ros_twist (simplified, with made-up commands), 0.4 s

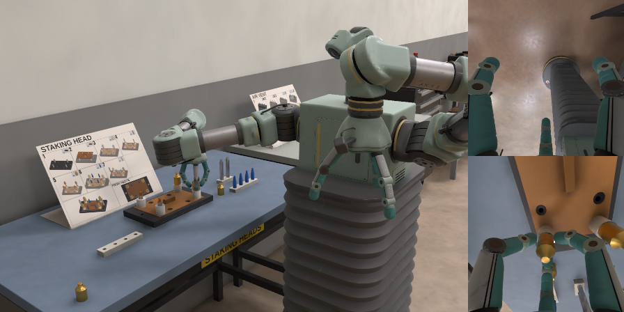R 77 -590 77, 1 1 -100, -66 -75 -1, 32, tips 0 -24 145, 21 10 145, -20 14 145. L 486 229 366, 0 0 -100, 51 -86 0, 142, tips 0 82 147, 71 -41 147, -71 -41 147. Base. Camera 1261 570 698, -74 -61 -30, -63 78 -2

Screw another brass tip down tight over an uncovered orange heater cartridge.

right_twist: {linear: {x: -0.035, y: 0.003, z: 0.099}, angular: {x: 0.00, y: 0.00, z: 0.24}}
right_gripper: {position: 0.040}
right_thumb: {thumb_x: 0.000, thumb_y: -0.005, thumb_z: 0.001}
right_index: {index_x: 0.002, index_y: 0.003, index_z: 0.001}
right_middle: {middle_x: -0.003, middle_y: 0.000, middle_z: 0.001}
left_twist: {linear: {x: 0.000, y: 0.000, z: 0.000}, angular: {x: 0.00, y: 0.00, z: 0.00}}
left_gripper: {position: 0.142}
left_thumb: {thumb_x: 0.000, thumb_y: 0.000, thumb_z: 0.000}
left_index: {index_x: 0.000, index_y: 0.000, index_z: 0.000}
left_middle: {middle_x: 0.000, middle_y: 0.000, middle_z: 0.000}
cmd_vel: {linear: {x: 0.000, y: 0.000}, angular: {z: 0.000}}
